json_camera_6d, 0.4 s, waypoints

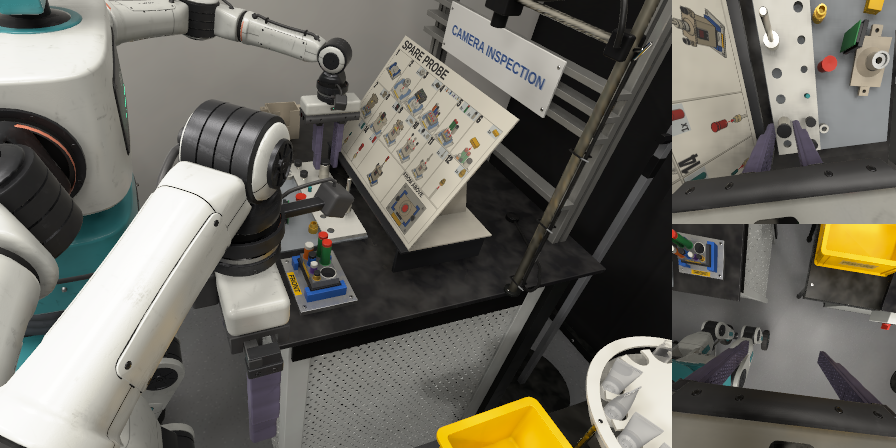R -93 149 485, -9 77 63, 35 62 -70, 128. L -26 -150 1131, -9 77 63, -93 15 -32, 33. Base. Camera 653, 9 -77 -63
{"right": {"position": [-0.093, 0.149, 0.485], "rotation": [0.931, -0.156, 0.331, 0.353, 0.617, -0.703], "gripper": 0.128}, "left": {"position": [-0.026, -0.150, 1.131], "rotation": [0.345, 0.618, -0.706, -0.934, 0.151, -0.324], "gripper": 0.033}, "base": [0.000, 0.000, 0.000]}

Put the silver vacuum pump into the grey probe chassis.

{"right": {"position": [-0.093, 0.149, 0.485], "rotation": [0.931, -0.156, 0.331, 0.353, 0.617, -0.703], "gripper": 0.128}, "left": {"position": [-0.026, -0.150, 1.131], "rotation": [0.346, 0.618, -0.706, -0.934, 0.151, -0.325], "gripper": 0.014}, "base": [0.000, 0.000, 0.000]}
